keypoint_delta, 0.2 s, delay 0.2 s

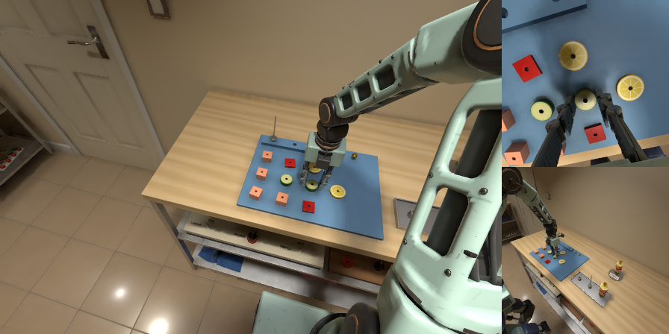R 195 620 438, 0 100 1, 97 0 -26, 38. Base. Camera 659, 0 78 63, 100 0 0

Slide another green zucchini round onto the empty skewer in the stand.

R508485498504500499496500501 B500500500
